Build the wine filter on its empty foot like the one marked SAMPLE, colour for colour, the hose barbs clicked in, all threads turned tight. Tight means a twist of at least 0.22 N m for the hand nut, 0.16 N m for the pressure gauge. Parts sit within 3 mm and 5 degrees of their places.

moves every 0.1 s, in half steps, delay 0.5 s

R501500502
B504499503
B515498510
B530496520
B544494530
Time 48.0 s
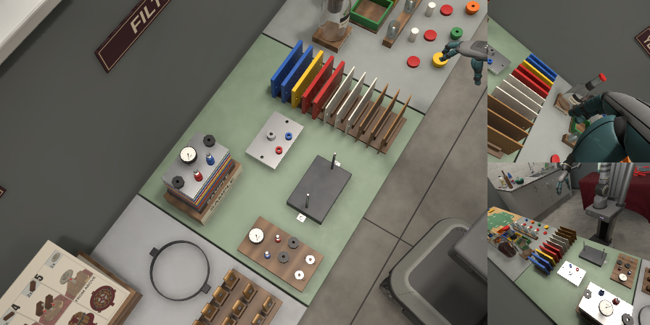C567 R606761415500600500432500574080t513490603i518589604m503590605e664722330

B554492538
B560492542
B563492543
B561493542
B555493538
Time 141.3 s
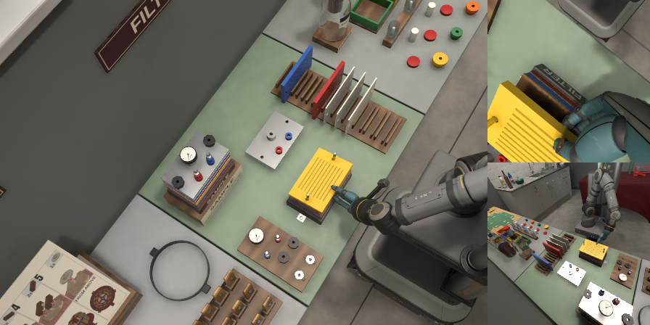C567 R533831366431521569517598488006t515536602i519555607m504555607e622752347

R499502503t500499500i500499500m500499500
R501502502i500501500m500501500
R503502501t500498500i500501500m500501500
R506500498i500502500m500502500
R510500496t500499500
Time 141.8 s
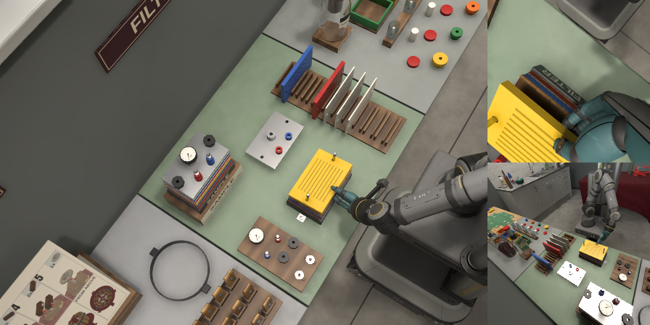C567 R533831366431522569518598488006t515536602i519555607m504555607e622752347

R514500491
R519500488i500500499
R524500485i500499499
R525498487m500499499
R528490496497506502500
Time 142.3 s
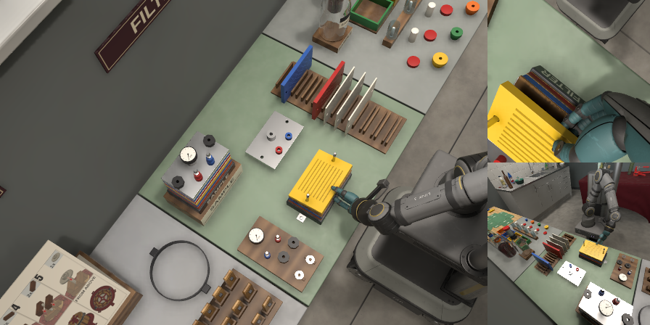C567 R533832365431521569518598488012t515534602i519559607m504558607e622752347

R529480512490512506500
R531470542480528513500t499496501i499498500m500497499
R532468570469542522500t499494502i499497500m499496500
R528468586457558529500t498493502i499496499m499496499
R527474592450566536500i499497499
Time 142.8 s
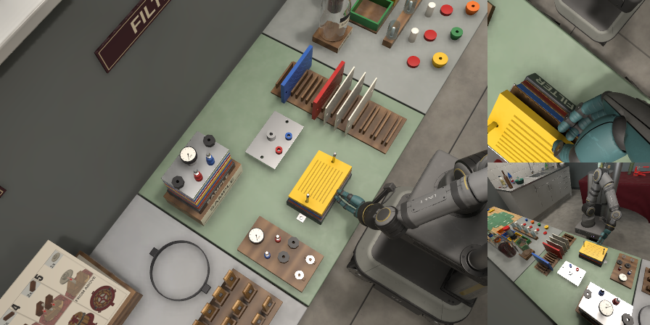C567 R537832363431521569518598488012t515534602i519559606m504559607e624752348

R523478589446570539500t499497501
R521484586446572539500
R516486582446574539500t500498500
R512486580446574539500t500499500
R509488577446574539500
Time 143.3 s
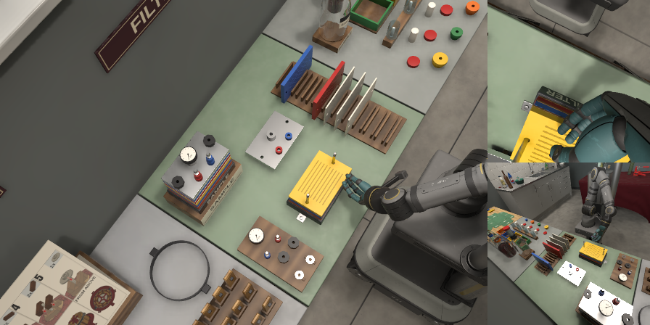C567 R544827373446528580501595468014t514528604i518555606m503555606e633751351

R508488576446572539500i500499500
R503488576446572539500
R500488575446572539500
R496488576446572539500
R494488577446572539500
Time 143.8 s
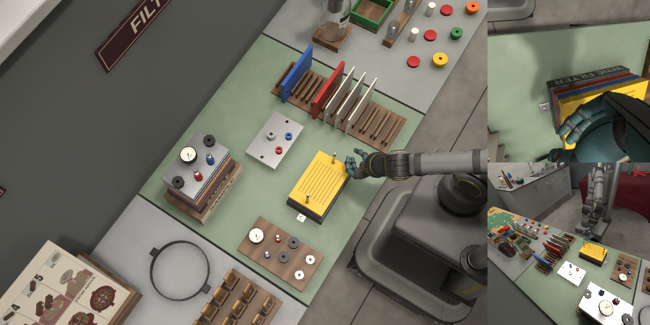C567 R548824390479550584456572446016t513525604i518554605m503554605e639752351

R491486579446572539500
R489486580446572539500
R487484584446572539500
R486486587446572539500
R486486590448572538500
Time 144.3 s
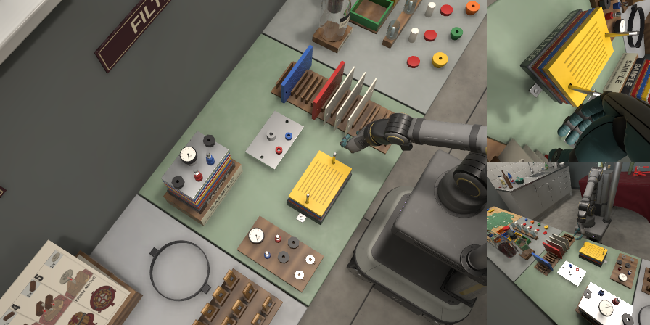C567 R549823404500576564416535459016t513525604i518553605m503554605e637751354

R485486592448572538500
R487486596450570536500
R490488596451566535500
R493494594458556531500
R500498590468544525500
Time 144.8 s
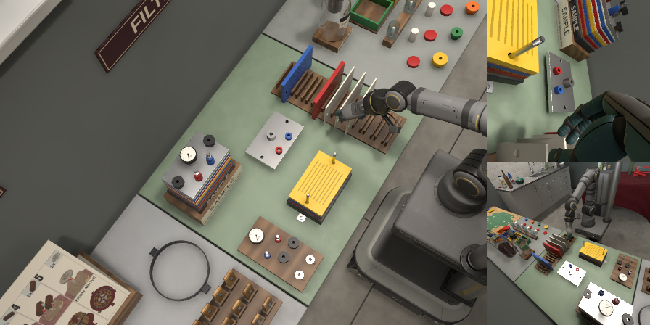C567 R547821419501595530400502500016t513525604i518553605m503554605e631749362

R502506579479530516500
R508512568
R507516548495508503500
R505518530
hold
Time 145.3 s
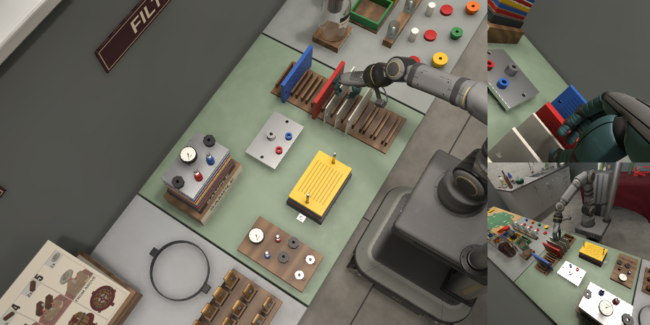C567 R544819436485599499412487546016t513525604i518553605m503554605e624749371

hold
hold
hold
hold
hold
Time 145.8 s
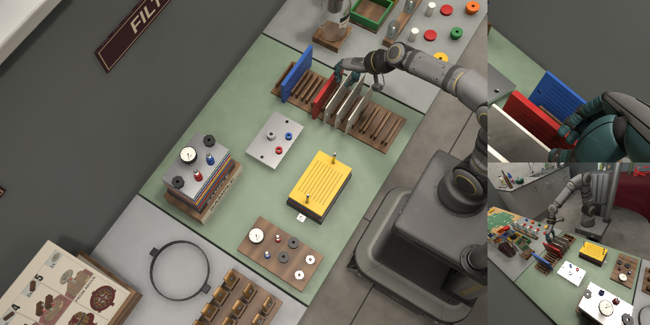C567 R545821447479598493418487556016t513525604i518553605m503554605e619750379

R500500500
R499500498
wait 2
R500514500501498502500
R501528502
R501540502
R501540502
R500528500
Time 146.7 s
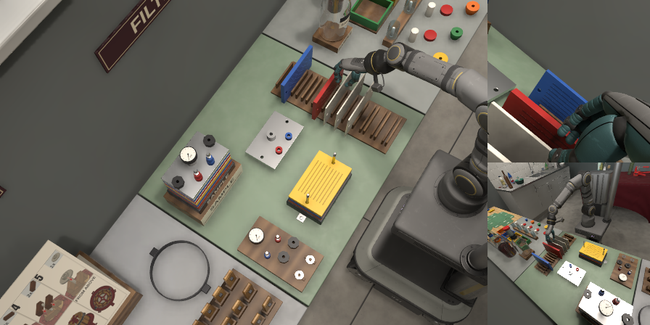C567 R544822447479598493418486556016t513525604i518553605m503554605e619750379

R501516502
hold
hold
hold
hold
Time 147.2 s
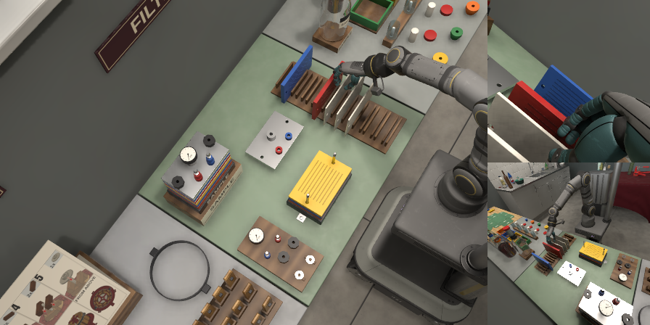C567 R544827447479597494418486555016t513525604i518553605m503554605e617750381

Rt501509499i500495499m500496501
Rt501510498
Rt501511498i500495499m500496500
Rt501510497i500495499m500496499
Rt501510497i500495499
Rt501511496
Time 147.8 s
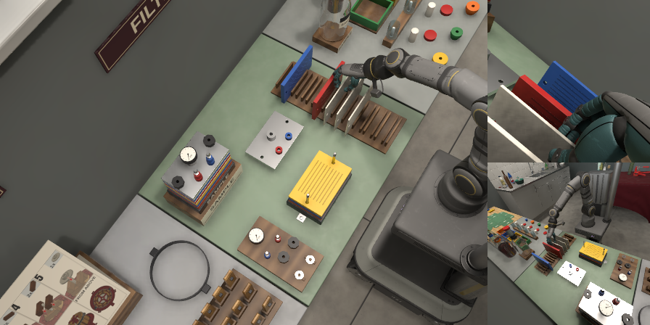C567 R545829447479597494418485555016t513525604i518553605m503554605e617751382

Rt501512495i500494498m500498499
Rt501513494m500496499
Rt501514493m501495498
Rm501494498
Rm501493497
hold
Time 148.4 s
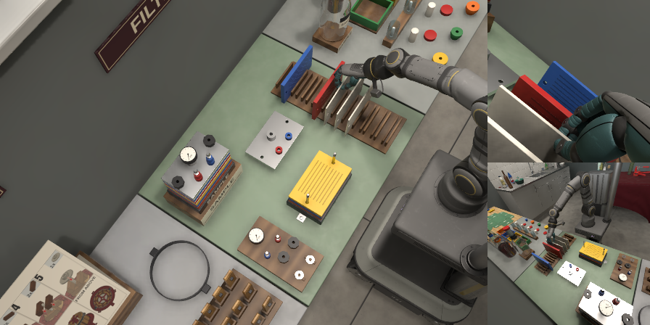C567 R545829447479597494418485555000t514536603i518549605m503549606e617751382

hold
R500484500
R500464500
R498432501
R500404500
R499378498500498500500
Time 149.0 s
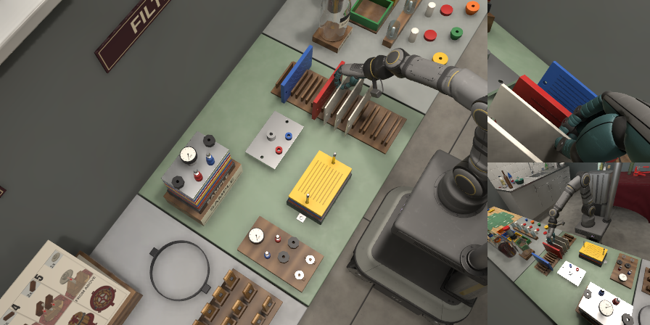C567 R545829447479597494418485555000t514538602i519550605m504549606e617751382

R501364494503496498500
R502368477512484490500
R505384459524470482500
R508408434538454474500
R510432418546442468500
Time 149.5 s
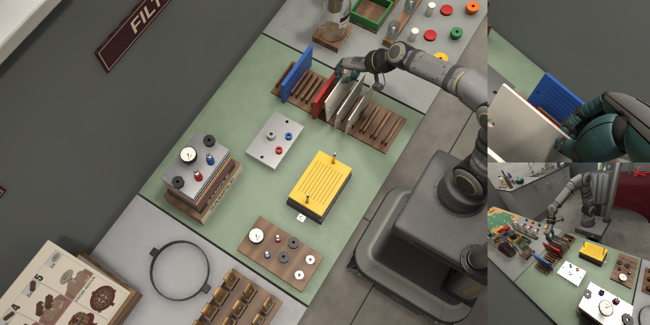C567 R544818447478597494418485555000t514538602i519550605m504549606e619750379

R512450410553434464500e531500445
R513462412554430461500
R512470414555428460500
R510476418555428460500
R507482422555428460500
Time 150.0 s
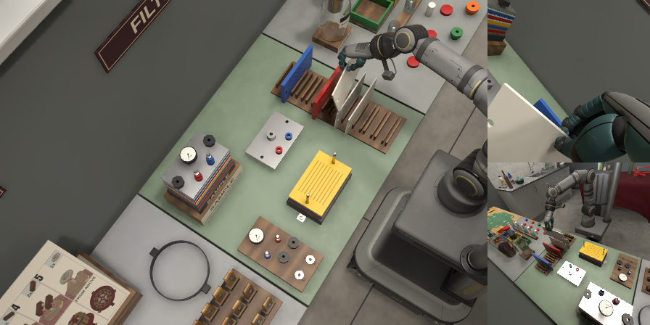C567 R546794440488599505408487538000t515539602i519550605m504549606e625749371

R507486425555430460500
R505490429555430460500
R500494429555430460500
R498500433555430460500
R493504433555428460500
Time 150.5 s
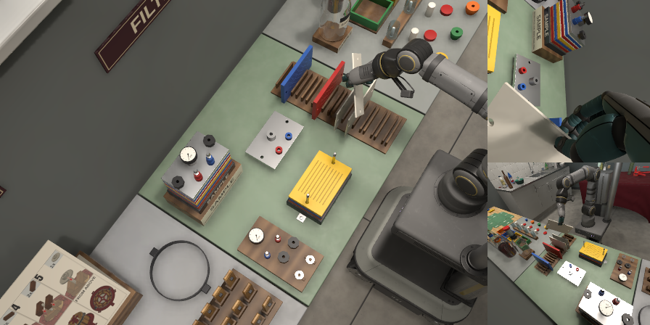C567 R549787424502591541401507489000t515539602i519550605m504549606e632749361

R491510433555428460500
R485514431556428462500
R482520431556430462500
R477526430556430462500
R473532427555430460500
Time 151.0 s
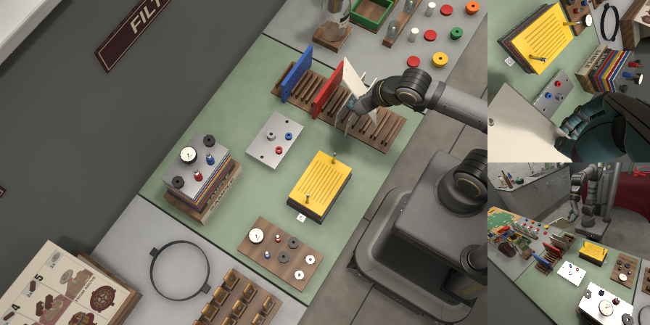C567 R549785410495568573423544454000t515539602i519550605m504549606e638751355

R469540425555430460500
R467546421554430461500
R465554418553432464500e485496502
R465562415546440468500e475494502
R467568417540450473500
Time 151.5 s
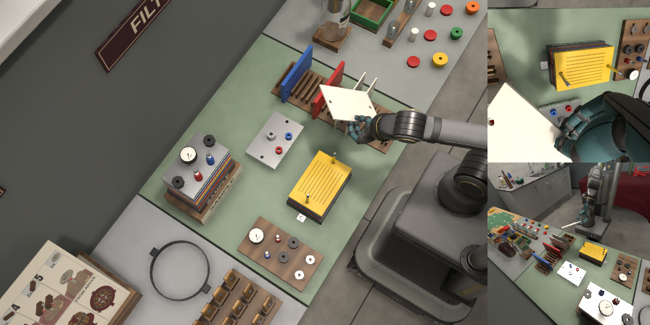C567 R545788397469540586464580451000t515539602i519550605m504549606e642752354

R473572423528464480500
R479570433516478488500
R486566445506488494500
R489558457
R494546471500498500500
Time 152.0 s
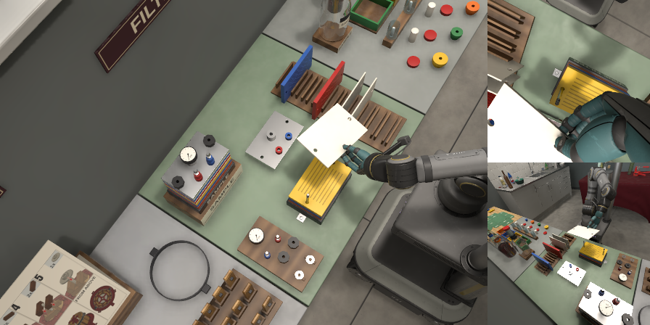C567 R538797380438520576505597478000t515539602i519550605m504549606e641752354

R497534483
R498520494
R500510500
hold
hold
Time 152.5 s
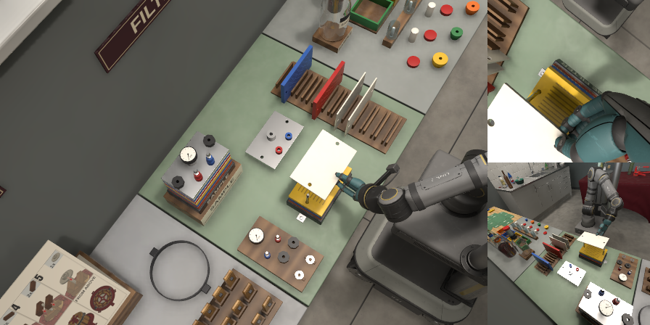C567 R534810367430518569514598489000t515539602i519550605m504549606e632750357

hold
hold
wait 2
R500498504
hold
hold
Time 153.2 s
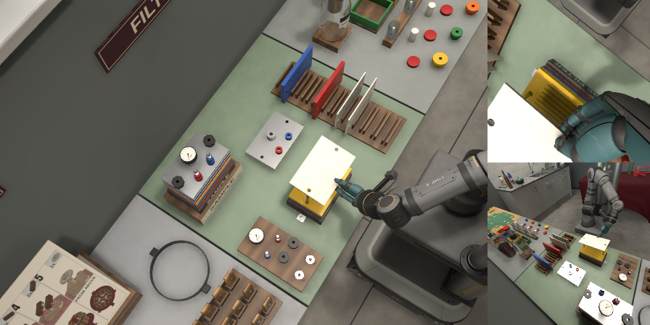C567 R534814365430518569514598489000t515539602i519550605m504549606e628749358

R499500503
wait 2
R498500501499500491500
R498502501497500483500
R497506502495500477500
R497510502493498478500
R497516502495498482500
R498520501
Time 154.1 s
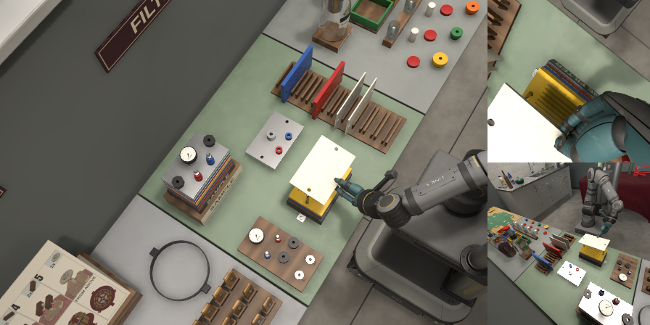C567 R534814366430518569514598489000t515539602i519550605m504549606e628749358

R499522503498500494500
R499522503
R499520503
R501518502
R501514502
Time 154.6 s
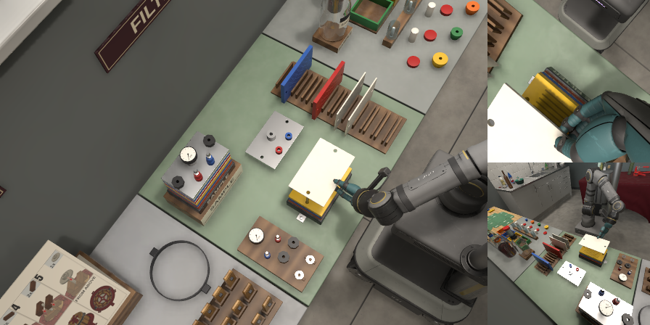C567 R533816365433529568527595486000t515539602i519550605m504549606e624749362

hold
hold
hold
hold
R499502503497500495500
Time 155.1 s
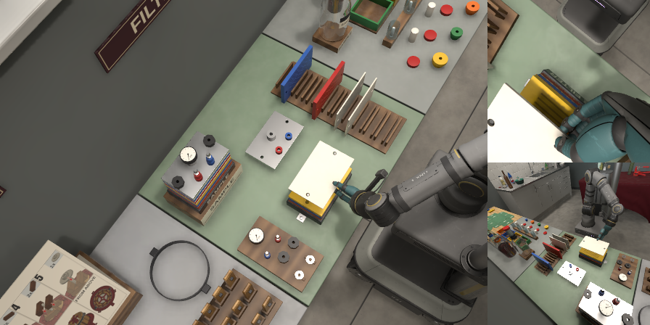C567 R533820365433530568529595486000t515539602i519550605m504549606e620749364

R499506503492500491500
R498522504488502484500
R498536504487502482500
R498544504487502480500
R498540504488500481500
R498526504491500486500
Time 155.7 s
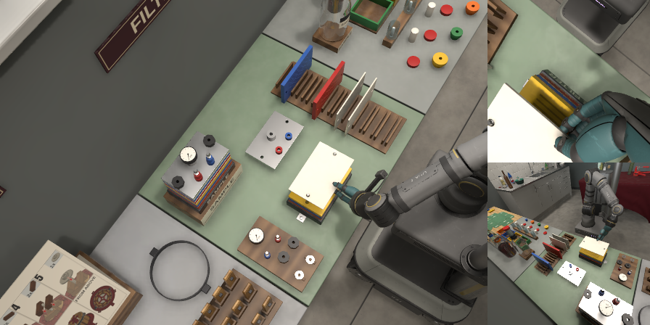C567 R533821365434532568530594485000t515539602i519550605m504549606e619749364

hold
hold
hold
hold
R501502502t500506497i500496499m500499500
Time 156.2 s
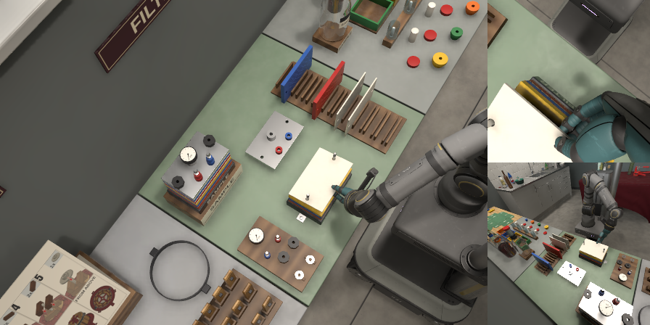C567 R533829366439545565541588477000t515539602i519550605m504549606e612750369

Rt500501500i500499500m500499500
R500504500t500499500i500501500m500501500
R502502499t500499500i500502500m500501500
R505500497t500498500i500502500m500502500
R510500496t500497500i500503500m500503500
R515500493t499491501i499505500m500505499
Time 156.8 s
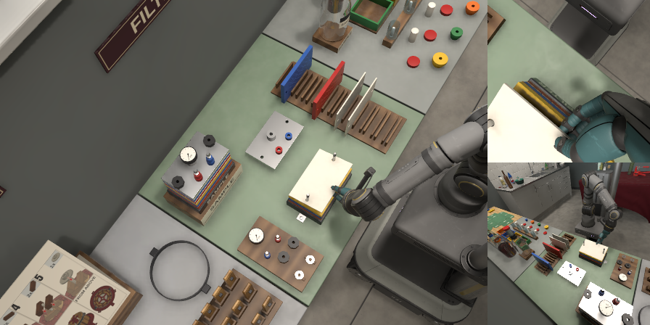C567 R533830366440547565543587476000t515538602i519550605m504549606e611750370

R520502490t499490502
R525498487t499491502m499503499
R528492487497502502500t499494501i499500500
R531476504492512505500i499498500
R532462525483526511500
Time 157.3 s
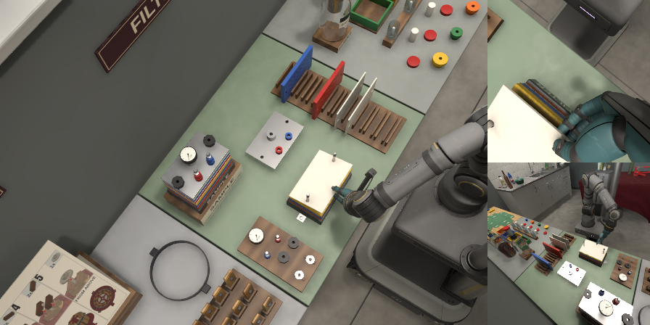C567 R534830365440547565543587476006t515535602i519554606m504552606e611750370

R530452547474546519500
R525452562464562525500
R519458568458572531500
R514464567455578533500
R510468565453580534500
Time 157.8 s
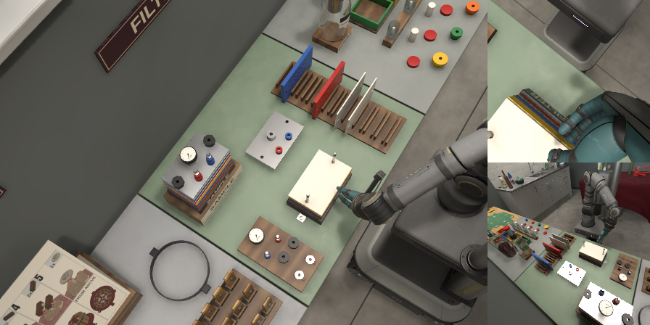C567 R539829363441548565540587473019t513524604i518556606m503556605e617749366

R505470563453580534500
R501474566455578533500e514506484
R496476569455578533500
R493478571455578533500
R489478573456580535500
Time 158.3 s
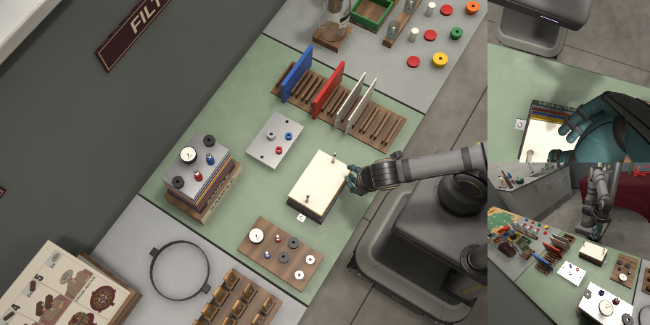C567 R544821375462557573505580440019t513524604i517555606m503556605e632750357

R484478576456580535500
R482480580455580533500
R481484586453578534500
R481486590453578534500
R480488595456578535500
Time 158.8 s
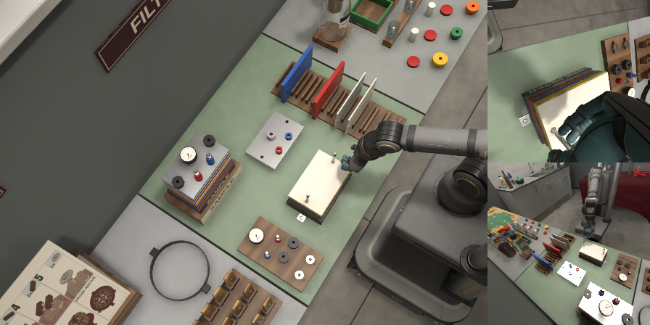C567 R545816388486574565452553430019t513524604i517555606m503556605e634751354

R480492600455578533500
R480496607455580533500
R483498612455580533500
R487502617456578535500
R489506621458578534500
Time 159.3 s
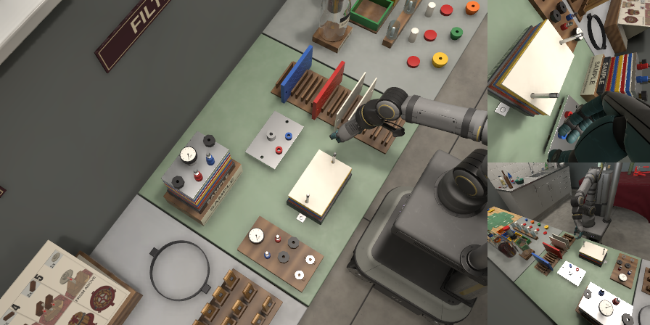C567 R541813403498591542411517458019t513524604i517555606m503556605e631750358

R491510621459574533500
R495516619462568529500
R500522609468554525500
R505528598476540518500
R507534578486524511500
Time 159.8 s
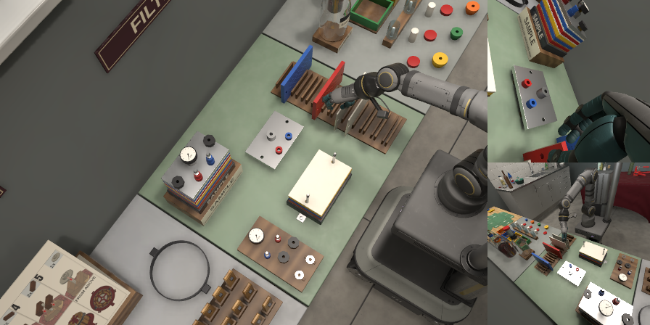C567 R537813424491599514401490510019t513524604i517555606m503556605e625749367

R507536564494514506500
R505532542
R504526526
hold
hold
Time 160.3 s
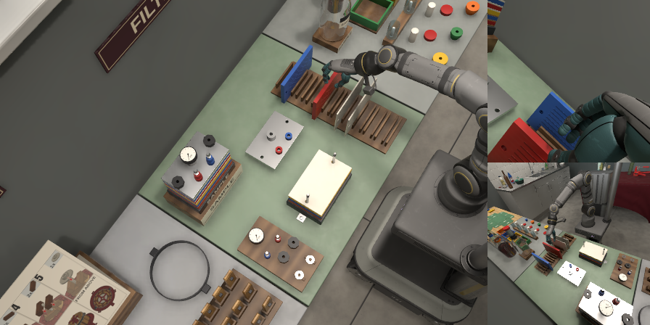C567 R536817445476597496416481552019t513524604i517555606m503556605e619750379

R498502501
hold
hold
hold
hold
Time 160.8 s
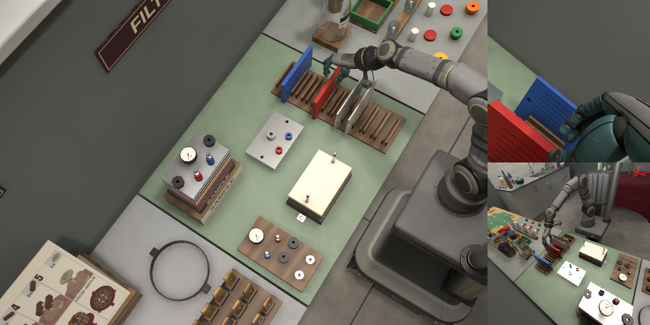C567 R537822453474597496419481555019t513524604i517555606m503556605e616752385

hold
R500500500
hold
hold
R500514500
R503528501
R503540501
R503540501
R500528500
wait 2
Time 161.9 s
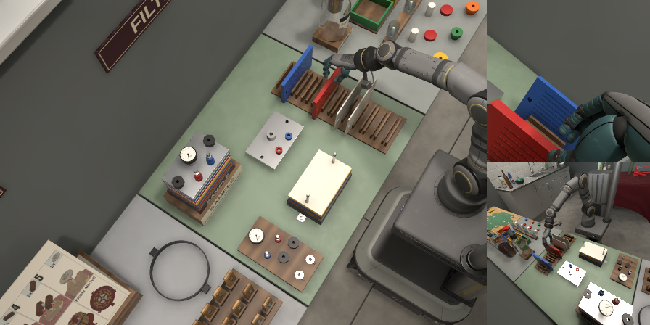C567 R537823452474597496419480555019t513524604i517555606m503556605e616752386

hold
hold
Rt500510500i500495500m500499500
Rt502515497
Rt502516496
